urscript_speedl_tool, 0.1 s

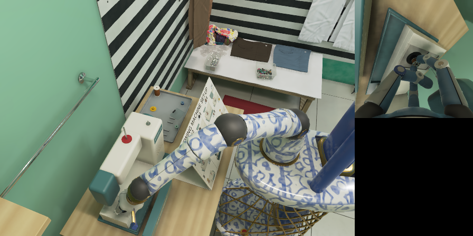R -205 1009 392, -36 92 13, -87 -38 30, 26, tips 0 28 102, 13 7 146, -18 9 148. Base. Camera 1102, 0 77 64, 100 1 0

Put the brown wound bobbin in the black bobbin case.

speedl(in_tool([0.000, 0.000, 0.000, 0.01, -0.05, -0.02]), a=5)
rq_move(234)
set_thumb([0.000, 0.000, 0.000])
set_index([0.000, 0.000, 0.000])
set_middle([0.000, 0.000, 0.000])
set_base([0.000, 0.000, 0.00])
